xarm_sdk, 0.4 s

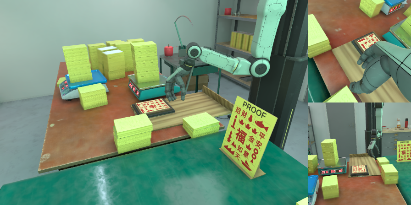R 449 -213 945, 15 36 -92, 29 -91 -31, 59, tips 20 15 149, 27 94 150, 5 91 150, -16 91 145. Base. Camera 1111 614 1439, -48 -76 -44, -83 55 -4
arm.set_servo_cartesian([448.8, -212.9, 945.3, -161.7, -13.9, 13.2])
arm.set_gripper_position(432)
arm.move_thumb(19.6, 14.6, 149.1)
arm.move_index(26.9, 93.5, 150.2)
arm.move_middle(5.1, 91.0, 150.1)
arm.move_ring(-16.0, 91.2, 145.4)
base.move(0.0, 0.0, 0.0)

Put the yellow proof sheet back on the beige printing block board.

arm.set_servo_cartesian([430.6, -104.2, 989.1, -158.7, -6.2, 36.6])
arm.set_gripper_position(246)
arm.move_thumb(19.5, 30.4, 149.2)
arm.move_index(26.9, 81.2, 150.3)
arm.move_middle(5.1, 81.1, 150.1)
arm.move_ring(-16.0, 81.2, 145.4)
